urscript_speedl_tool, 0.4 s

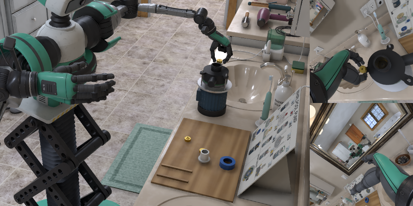R -128 492 963, 74 4 67, 67 -6 -74, 96, tips 15 -12 123, 21 106 124, 4 106 125, -13 107 122, -28 104 102. L 324 851 1824, -1 100 0, -100 -1 8, 29, tips 16 -25 124, 23 -69 125, 6 -69 125, -10 -41 62, -22 -40 55. Base. Camera 1077, 2 51 86, 100 -4 0

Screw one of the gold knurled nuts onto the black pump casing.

speedl(in_tool([0.000, 0.000, 0.000, 0.00, 0.00, 0.00]), a=5) # right
rq_move(0) # right
set_thumb([0.000, 0.000, 0.000]) # right
set_index([0.000, 0.000, 0.000]) # right
set_middle([0.000, 0.000, 0.000]) # right
set_ring([0.000, 0.000, 0.000]) # right
set_little([0.000, 0.000, 0.000]) # right
speedl(in_tool([-0.001, -0.001, -0.001, 0.01, -0.01, -1.92]), a=5) # left
rq_move(172) # left
set_thumb([-0.001, 0.004, 0.000]) # left
set_index([0.000, 0.000, 0.000]) # left
set_middle([-0.001, -0.002, 0.000]) # left
set_ring([0.000, 0.000, 0.003]) # left
set_little([0.002, 0.004, 0.008]) # left
set_base([0.000, 0.000, 0.000])
